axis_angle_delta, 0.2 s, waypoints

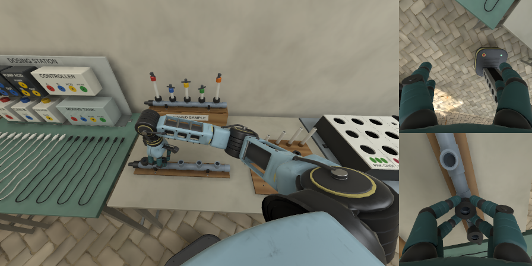R 477 -53 874, 0 0 -100, -67 74 0, 13, tips 19 -15 130, 19 14 130, -19 14 130, -19 -14 130. L 327 376 1068, 0 0 -100, 0 -100 0, 112, tips 19 66 131, 19 -66 131, -19 -66 131, -19 66 131. Base. Head -29 47. Camera 121 -38 1389, 59 -34 -73, -49 -87 0

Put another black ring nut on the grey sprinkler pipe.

right position: 0.1 0.1 -0.1; rotation: 0.00 0.00 -1.00 16.6; gripper: 1.1; thumb: 0.0 -0.1 0.0; index: 0.0 0.1 0.0; middle: 0.0 0.1 0.0; ring: 0.0 -0.1 0.0
left position: 0.0 0.0 0.0
base: 0.0 0.0 0.0
head: 0.1 0.0
